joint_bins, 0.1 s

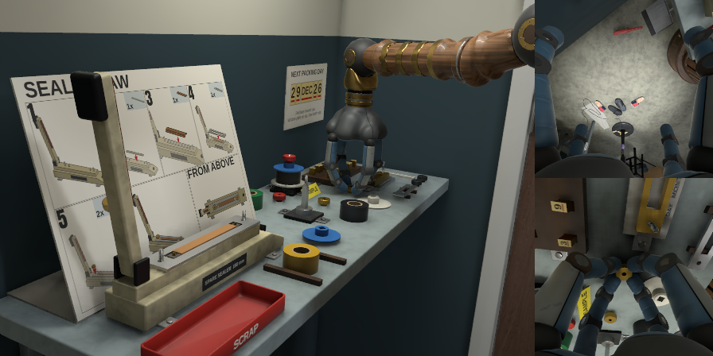R joints 73 2 -35 85 2 -87 -168, 441 -540 21, 0 1 -100, -64 77 1, 19, tips 0 -19 178, 19 1 178, 0 20 179, -19 -1 178. L joints -31 51 80 91 -50 -98 37, 679 407 285, 0 0 -100, 0 -100 0, 195, tips 0 110 179, 110 0 179, 0 -110 179, -110 0 179. Torso joints 697. Base. Camera 270 694 365, 28 -92 -26, -95 -30 5

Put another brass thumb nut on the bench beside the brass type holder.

128 128 128 128 128 128 128 6 128 125 130 134 128 130 128 134 130 123 127 130 128 128 128 128 128 128 128 255 128 128 128 128 128 128 128 128 128 128 128 128 128 128 128 128
